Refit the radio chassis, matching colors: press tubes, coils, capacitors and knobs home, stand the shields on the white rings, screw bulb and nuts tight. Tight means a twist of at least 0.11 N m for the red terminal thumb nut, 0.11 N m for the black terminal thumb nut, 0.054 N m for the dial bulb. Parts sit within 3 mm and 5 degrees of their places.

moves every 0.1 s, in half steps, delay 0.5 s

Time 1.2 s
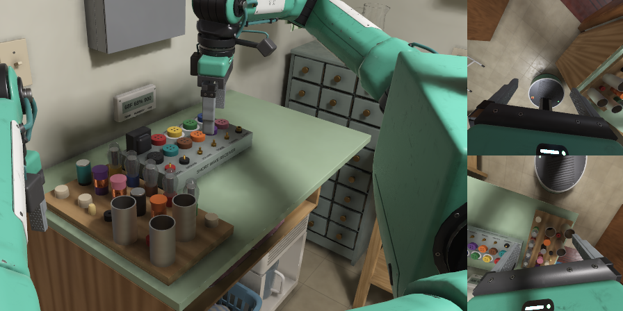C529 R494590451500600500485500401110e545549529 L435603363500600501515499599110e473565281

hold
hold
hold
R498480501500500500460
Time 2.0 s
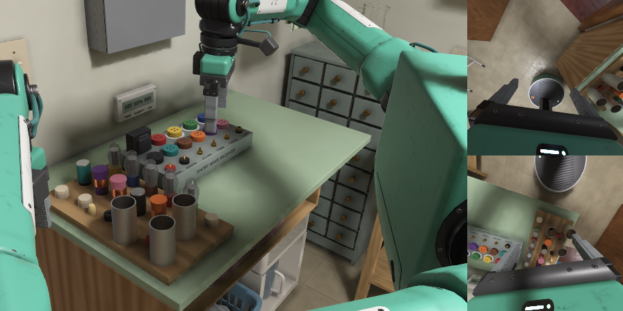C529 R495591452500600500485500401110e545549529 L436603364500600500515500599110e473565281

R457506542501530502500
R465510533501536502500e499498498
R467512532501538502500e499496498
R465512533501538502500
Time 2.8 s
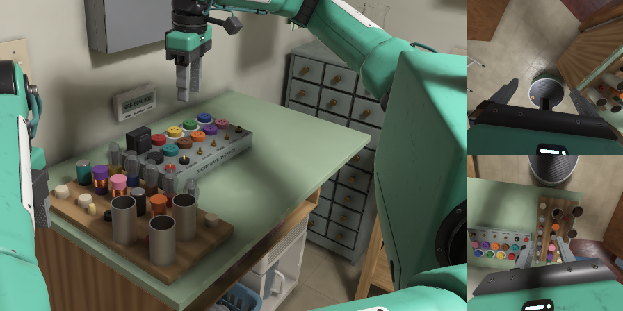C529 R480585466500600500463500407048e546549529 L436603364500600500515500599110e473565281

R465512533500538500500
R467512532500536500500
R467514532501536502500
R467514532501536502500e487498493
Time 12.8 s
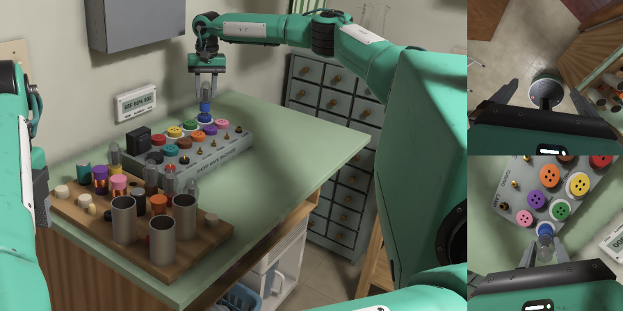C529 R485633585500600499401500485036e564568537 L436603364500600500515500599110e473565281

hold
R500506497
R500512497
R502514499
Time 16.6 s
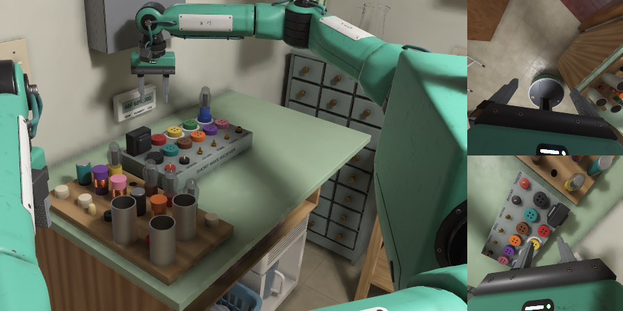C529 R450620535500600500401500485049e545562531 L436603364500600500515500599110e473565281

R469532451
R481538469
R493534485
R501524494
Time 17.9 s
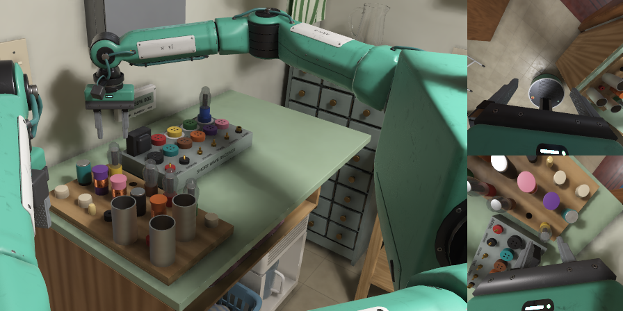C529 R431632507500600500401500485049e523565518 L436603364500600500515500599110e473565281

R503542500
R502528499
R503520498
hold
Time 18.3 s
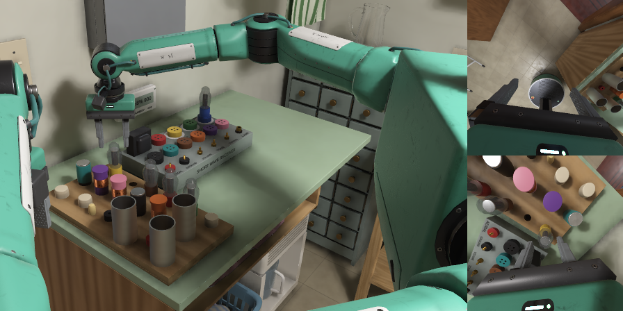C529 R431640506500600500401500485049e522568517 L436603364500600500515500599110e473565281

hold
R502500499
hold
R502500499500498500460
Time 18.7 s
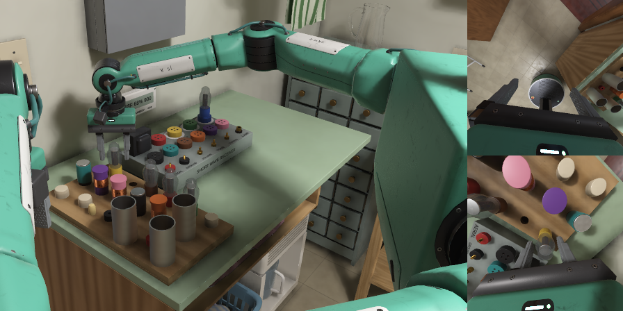C529 R431648506500600500401500485049e522572516 L436603364500600500515500599110e473565281

R502500499500498500460
R502500499498500501460
hold
R503500500500500500500
hold
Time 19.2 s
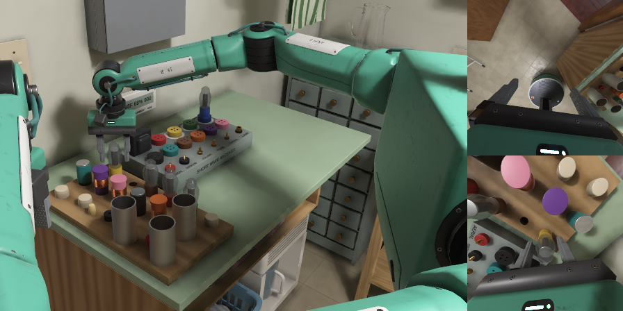C529 R431648506500600500401500485049e522573516 L436603364500600500515500599110e473565281

hold
R502478499
R502452499
R502424499
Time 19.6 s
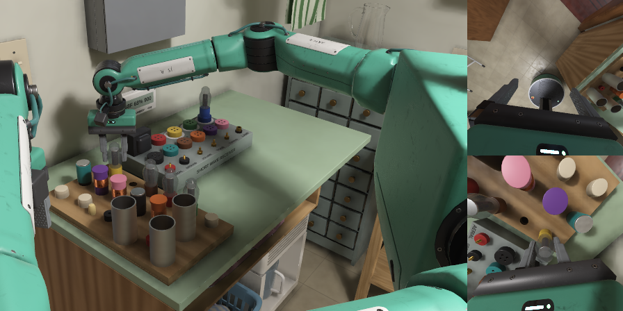C529 R431648507500600499401500485036e522573517 L436603364500600500515500599110e473565281

R503408500e505458503
R510400513e515452509
R521406527e521458514
R537432553
R553460576
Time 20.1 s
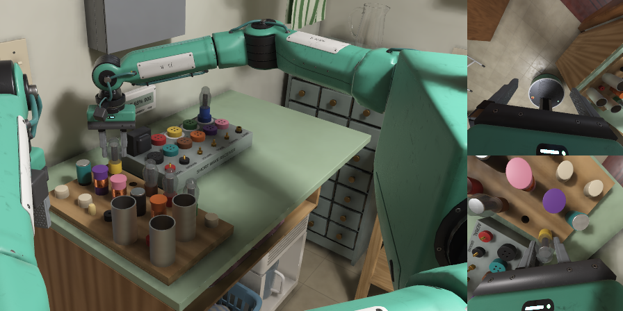C529 R431643507500600500401500485036e522571517 L436603364500600500515500599110e473565281

R560482588
R562494591
R563500588
R563502588
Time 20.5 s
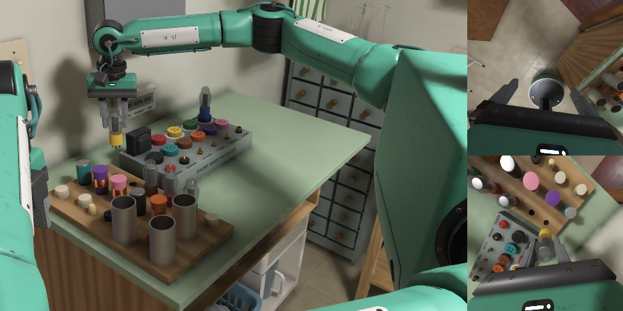C529 R433623509500600500401500485036e526561520 L436603364500600500515500599110e473565281

R561508589
R560516588e543504519
R554530577
R543542560
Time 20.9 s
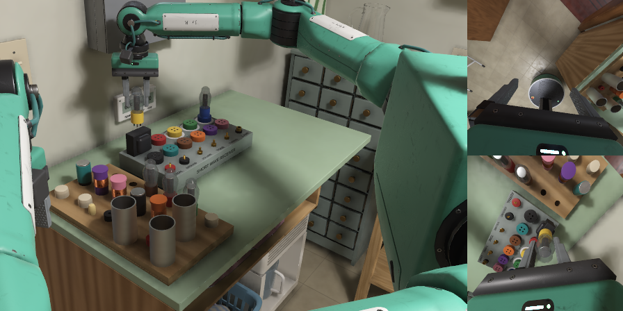C529 R445617527500600499401500485036e538561527 L436602364500600500515500599110e473565281

R527552537
R514550514
R505540503
R503526500
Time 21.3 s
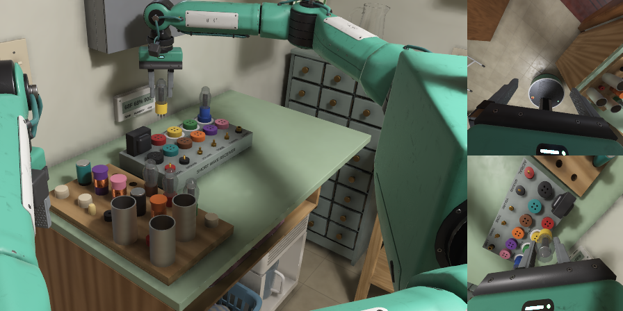C529 R457619547500600499401500485036e550562533 L436603364500600500515500599110e473565281

R503512498
hold
hold
hold
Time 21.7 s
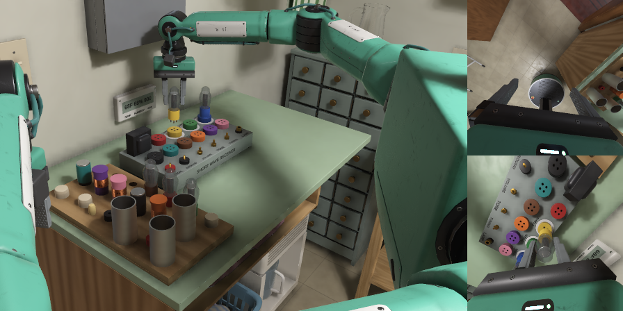C529 R463630556500600499401500485036e554565534 L436603364500600500515500599110e473565281

R500500497
hold
R500500497
hold
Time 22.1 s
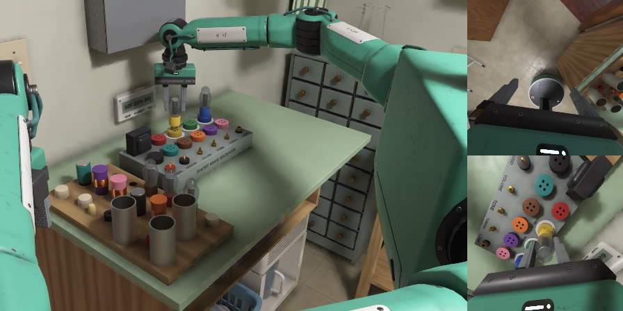C529 R464633557500600499401500485036e554567535 L436603364500600500515500599110e473565281

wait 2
R503504498
R503508498500502500500
R503510498
R502510499
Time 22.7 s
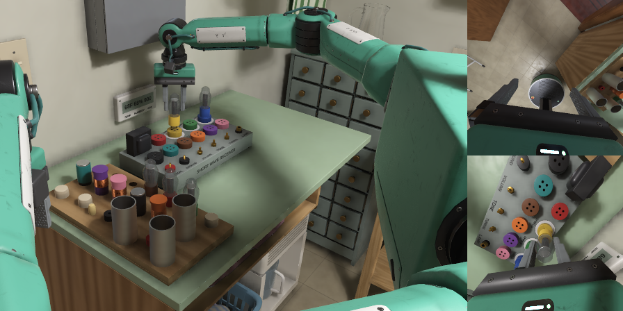C529 R463633556500600499401500485036e554567534 L436603364500600500515500599110e473565281

hold
hold
hold
R502506499
R502512499
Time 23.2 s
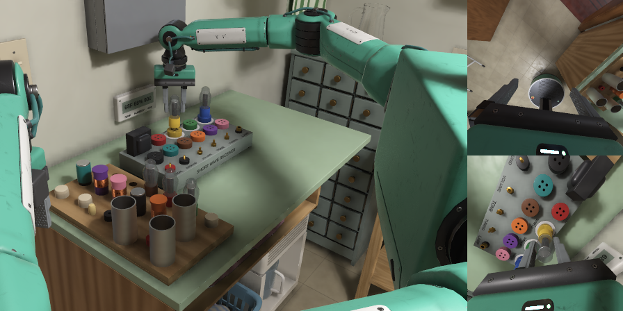C529 R464635556500600499401500486036e554567534 L436603364500600500515500599110e473565281

R502516499
R502516499
R503518498
R502524499
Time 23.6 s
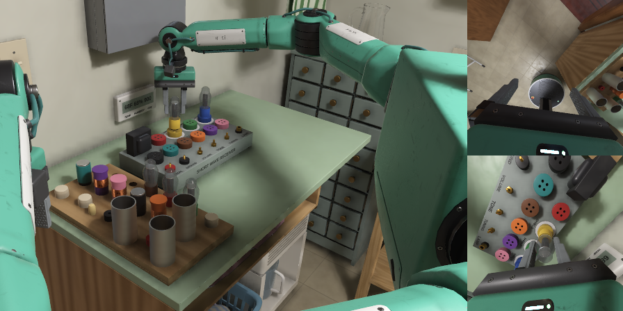C529 R464635556500600499401500485036e553567534 L436603364500600500515500599110e473565281

R502524499
hold
hold
R502512499
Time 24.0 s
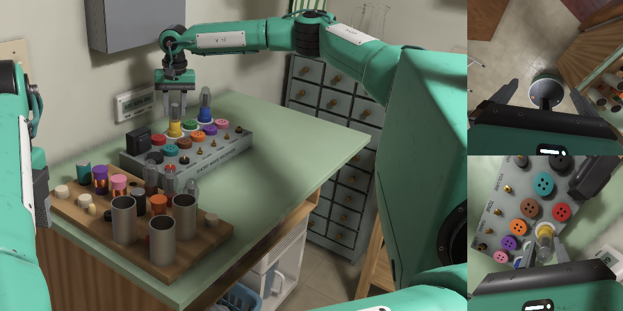C529 R464637556500600500401500486036e553568534 L436602364500600500515500599110e473565281

R502502496498500501510
R502500496
hold
hold
hold
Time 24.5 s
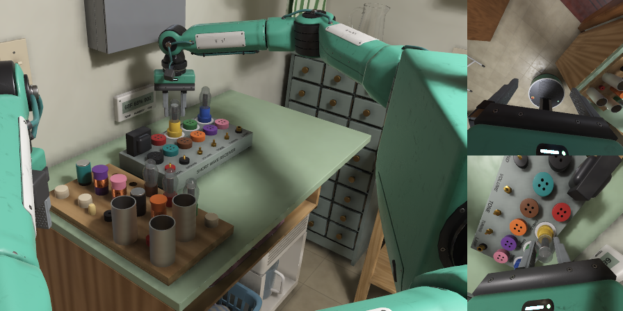C529 R464637556500600500401500486036e553568534 L436603364500600500515500599110e473565281

hold
hold
hold
hold
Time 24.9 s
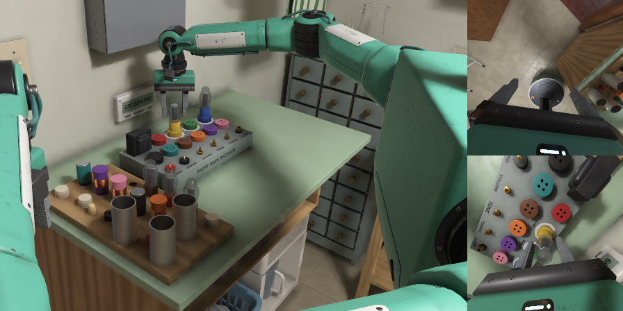C529 R464638556500600499401500486046e553568534 L436603364500600500515500599110e473565281

R503500500
R503500500
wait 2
R503476498
R502450496
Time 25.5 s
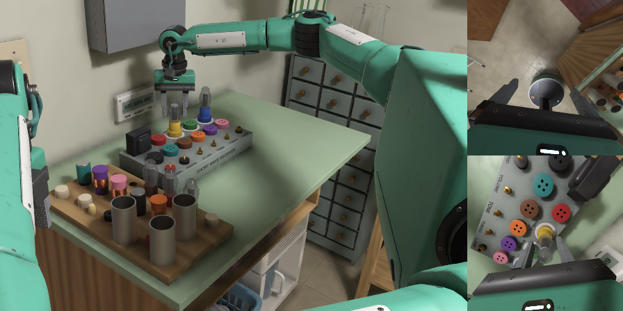C529 R464637556500600499401500486046e553568534 L436603364500600500515500599110e473565281

R503428482
R504420461e510470503
R505438429e515476503
R508466404500500500503e518486503
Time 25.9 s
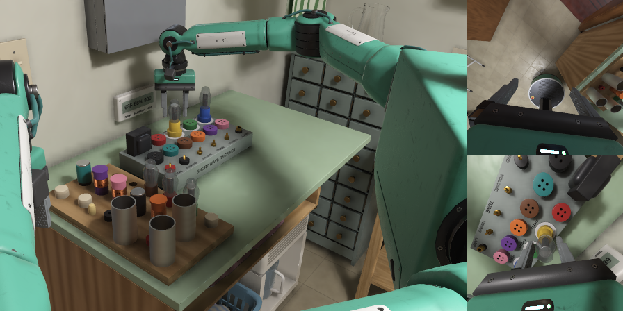C529 R464637556500600499401500486046e554568534 L436603364500600500515500599110e473565281

R509488390
R509498386
R510506384
R511510386
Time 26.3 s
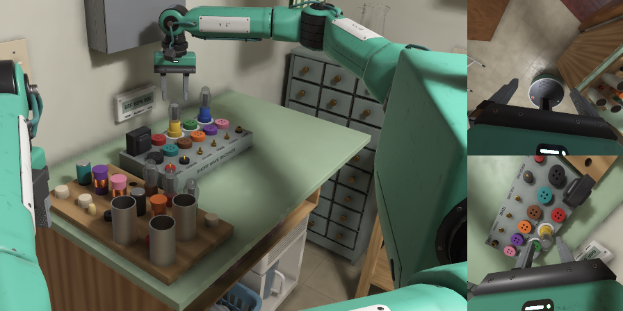C529 R464621551500600499401500486046e556564535 L436603364500600500515500599110e473565281

R510510384
R509508386e473490491
R509508386
R510510387
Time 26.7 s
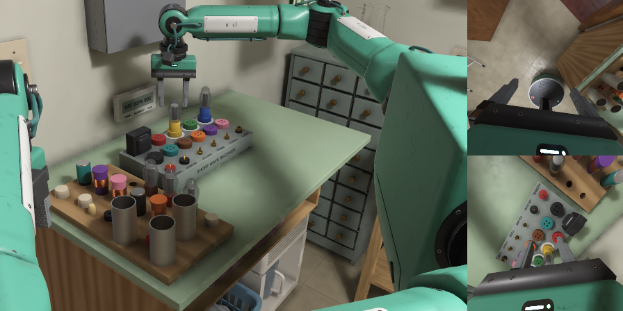C529 R466619527500600500401500486049e559562536 L436602364500600500515500599110e473565281

R509520396
R507526410
R506534434
R506540457
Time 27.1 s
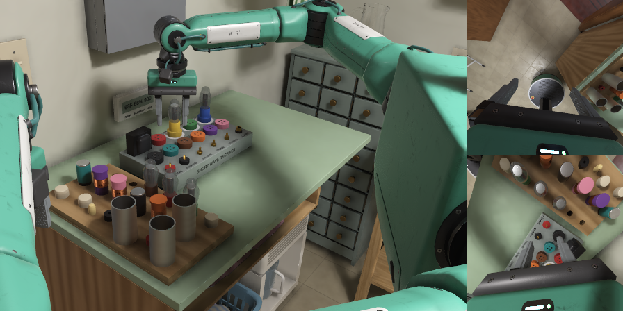C529 R468620503500600500401500486049e556562535 L436602364500600500515500599110e473565281

R504536479
R502526493500498500500
R503514500
hold
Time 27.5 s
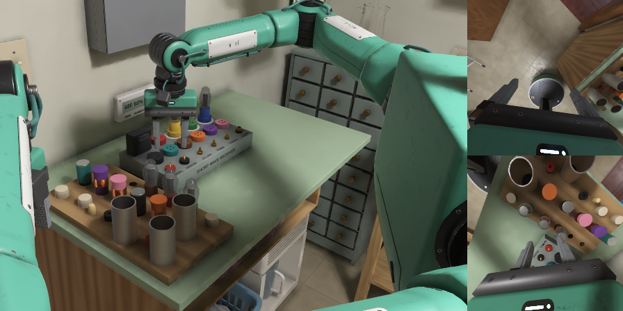C529 R469625482500600500401500486049e548562532 L436603364500600500515500599110e473565281

hold
R502500499
R502504499
R502516499
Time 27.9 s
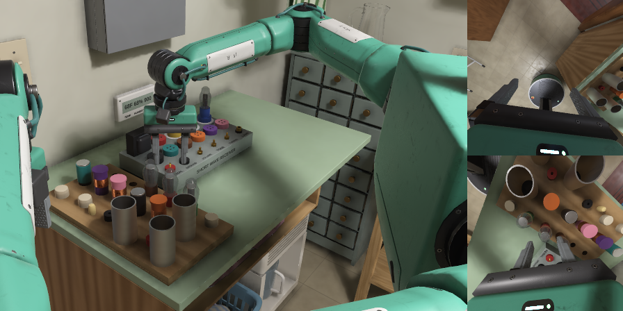C529 R469632478500600500401500485049e545564531 L436603364500600500515500599110e473565281

R504534499
R504548499e497508500
R503554500
R502548499
R502540499
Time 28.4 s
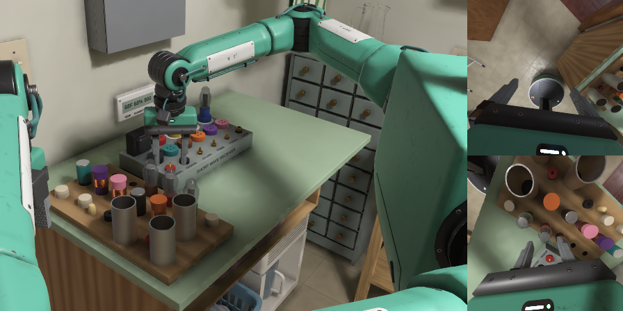C529 R469632478500600500401500485049e545564531 L436603364500600500515500599110e473565281

R502530499
R502522499
hold
hold
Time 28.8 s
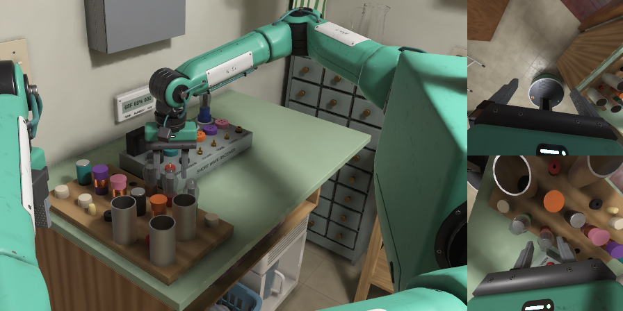C529 R470643478500600500401500485049e544566531 L436603364500600500515500599110e473565281

R502500499
hold
hold
hold
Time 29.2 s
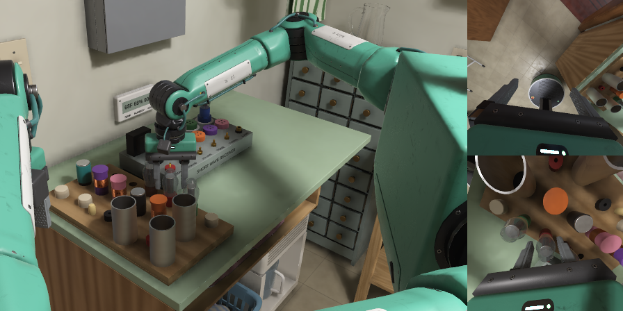C529 R470649478500600500401500485049e543569530 L436603364500600500515500599110e473565281

R502500499500500500460
R502500499500500500460
R502500499498500501460
R503500500500500500490
R503500500500500500490
R502500499500500500490
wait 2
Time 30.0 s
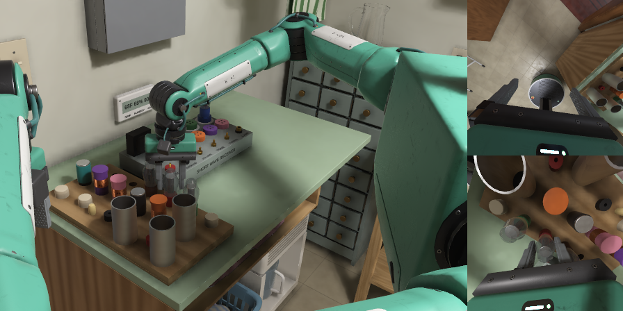C529 R470649478500600500401500485036e543569530 L436603364500600500515500599110e473565281

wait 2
R502478499
R502452499
R502426499
R503408500e511468504
R499398508e510462503
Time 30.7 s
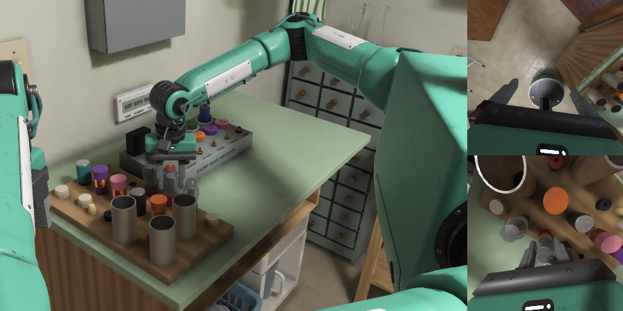C529 R470648478500600500401500485036e543569530 L436603364500600500515500599110e473565281

R496402521e512464503
R489426550
R482450581
R479472599
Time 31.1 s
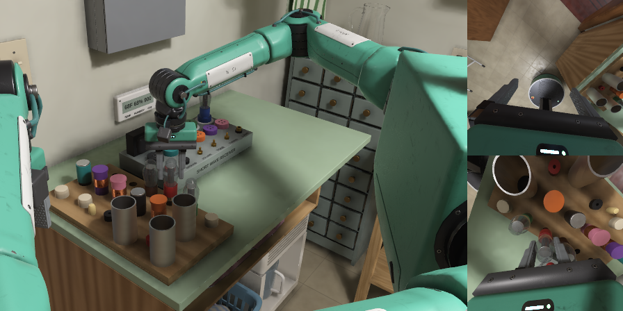C529 R470639478500600499401500485036e545566531 L436603364500600500515500599110e473565281

R477488603
R476498604
R476500604e500498500
R476502604e496496498
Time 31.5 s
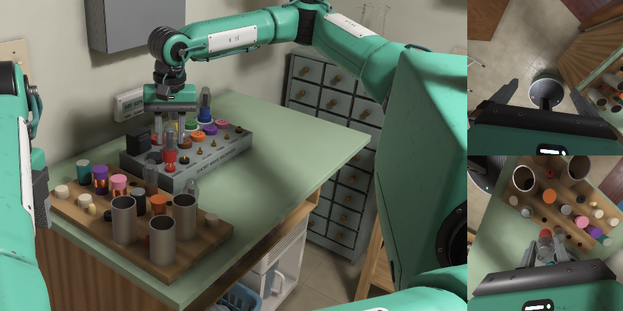C529 R468619484500600499401500485036e548560532 L436603364500600500515500599110e473565281

R477502606501502502500
R476510604
R478520597
R481540582503500500500
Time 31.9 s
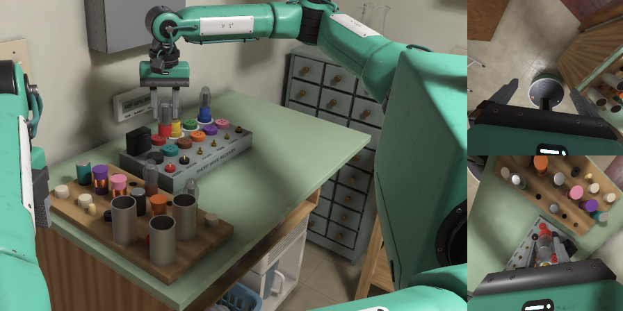C529 R463615506500600499401500485036e552560534 L436603364500600500515500599110e473565281

R486556560
R494564531
R499558508
R502542499
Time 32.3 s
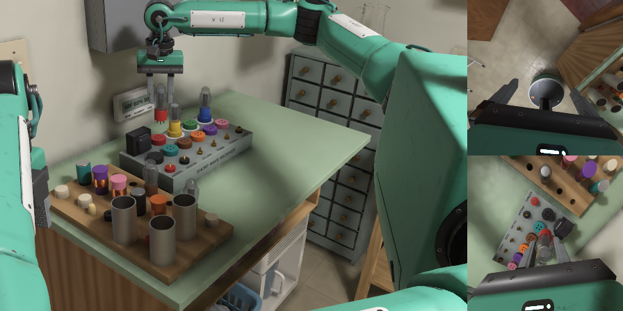C529 R457615529500600498401500486036e551560533 L436602364500600500515500599110e473565281

R503526498
R502514496
hold
hold
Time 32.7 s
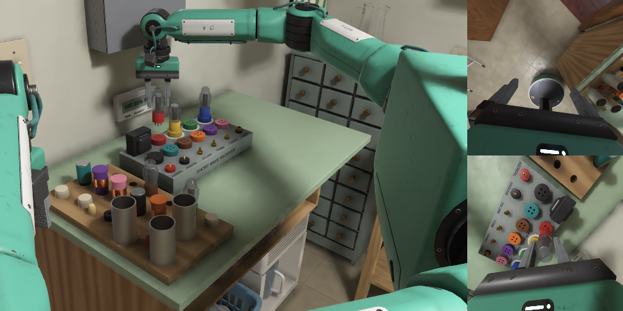C529 R454626543500600499401500486036e546564532 L436603364500600500515500599110e473565281

R502498499
hold
R502504499
R500508497
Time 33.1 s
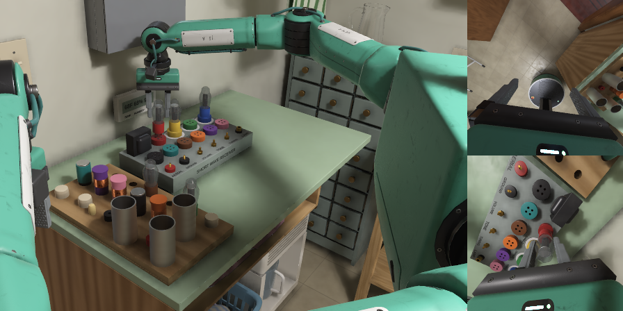C529 R454633543500600499401500486036e546567532 L436603364500600500515500599110e473565281

R500510497
R503508498
R503506498
R502502499
hold
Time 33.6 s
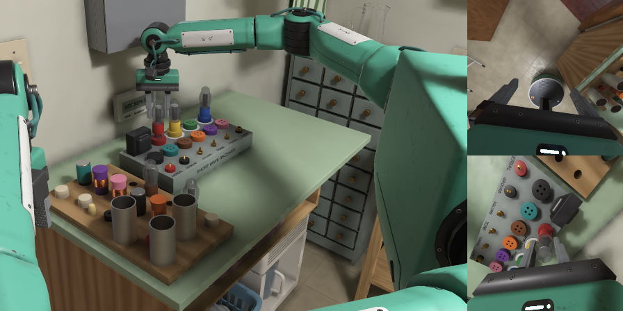C529 R454633543500600499401500486036e546567531 L436603364500600500515500599110e473565281

hold
R502506499
R502512499
R502516499
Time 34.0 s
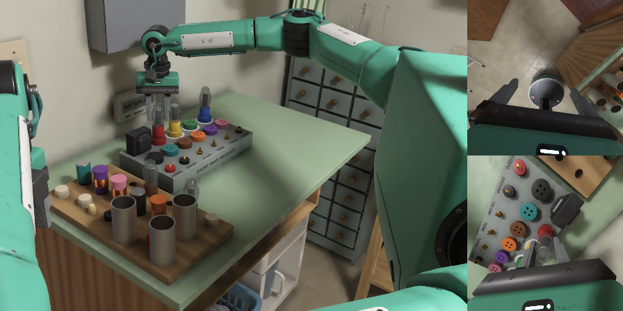C529 R454635542500600500401500486036e546567531 L436603364500600500515500599110e473565281

R500514497e494498499
R500514497
R502520499
R502522499
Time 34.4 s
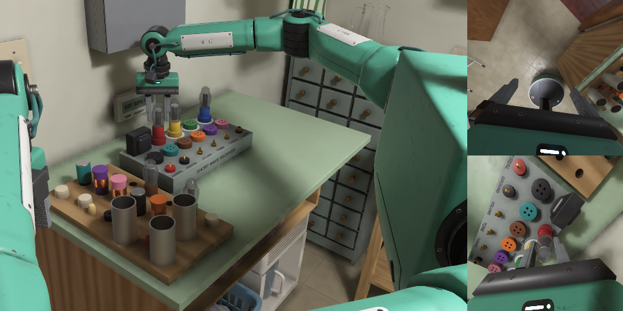C529 R454636543500600499401500486036e546568531 L436603364500600500515500599110e473565281

hold
hold
R502510499
R502502499498498501510
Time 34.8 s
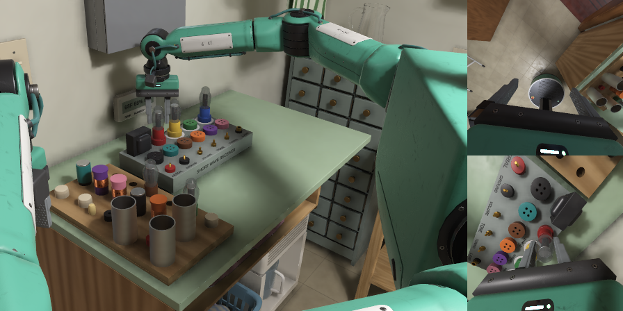C529 R454637543500600500401500486036e545567531 L436602364500600500515500599110e473565281

R502498499
hold
R503498498
hold
hold
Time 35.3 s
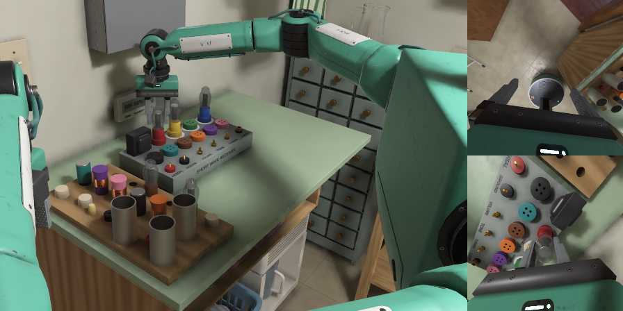C529 R454637543501600500401501486036e544568531 L436603364500600500515500599110e473565281

hold
R502478499
R502454496
R504430489
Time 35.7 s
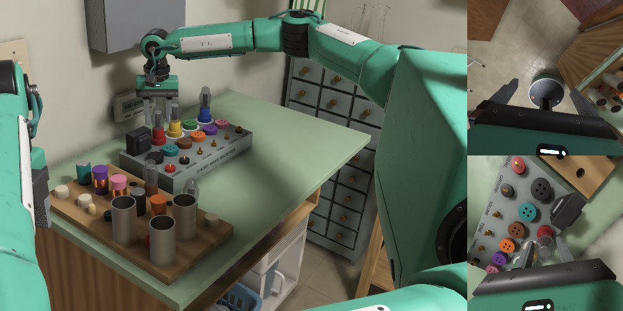C529 R454637542500600499401500485046e545568531 L436602364500600500515500599110e473565281

R510422477
R521434450502500499500
R531456424503502500503
R537480409507500502500e532488511
R539496405508500501500e523488507
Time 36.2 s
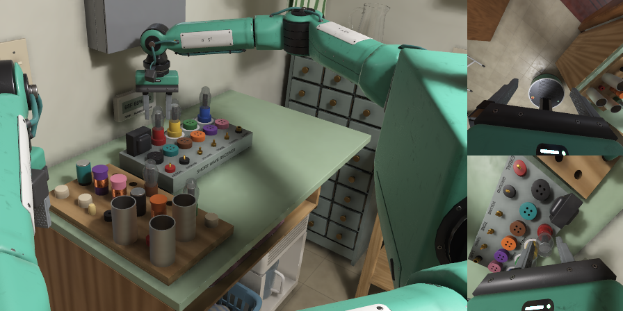C529 R453632542500600499401500485046e546566531 L436603364500600500515500599110e473565281

R539504402510500500500
R539508405510500500500
R539510405510500503500
R539508405510500503500
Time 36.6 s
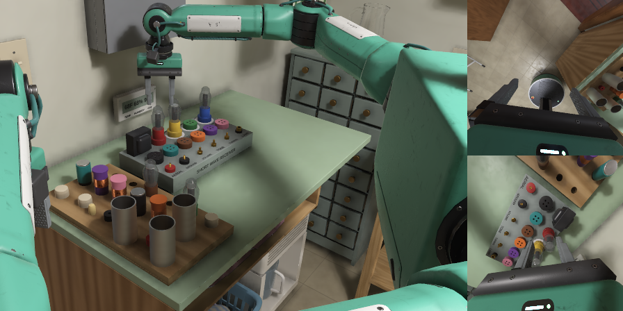C529 R457619532500600501401500485048e551562533 L436603364500600500515500599110e473565281

R539508405508500501500
R538508403510500500500
R539512405510500500500e463490486
R537514409508500501500e463488486
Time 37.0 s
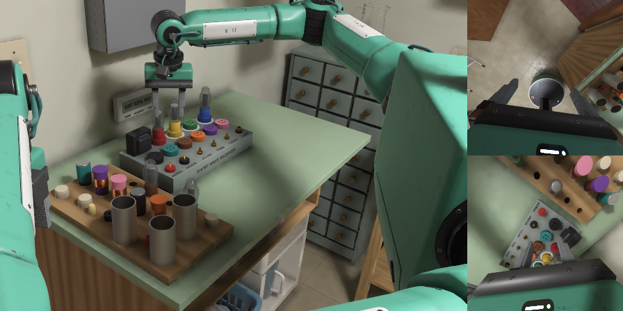C529 R466619512499600509401500485049e555560535 L436603364500600500515500599110e473565281

R534520417504500502500
R529528428
R521534450
R513538469
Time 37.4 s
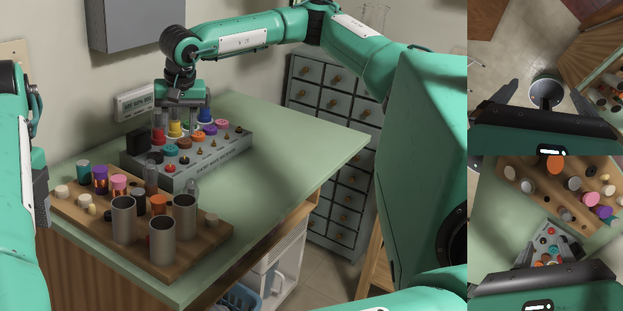C529 R474620492497599516401500485049e553560534 L436603364500600500515500599110e473565281

R508534484
R503524495
R503512500
hold
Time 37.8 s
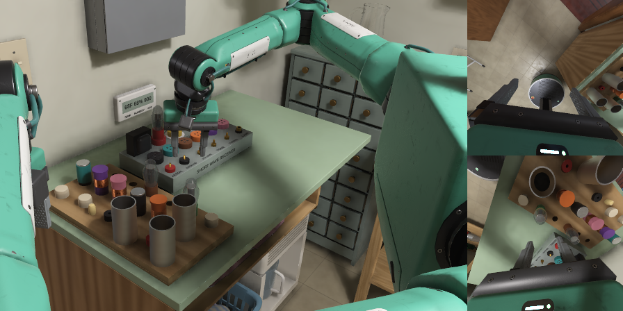C529 R481625474496598521401499485049e545560531 L436603364500600500515500599110e473565281

hold
hold
hold
hold
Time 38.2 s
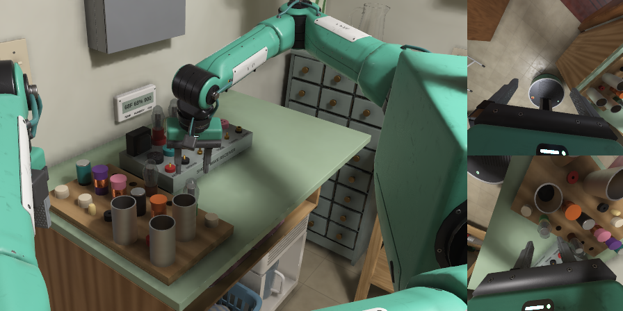C529 R482631469497598521401500485049e542562529 L436603364500600500515500599110e473565281

R500502500
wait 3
R503518498
R503536498
R502550499
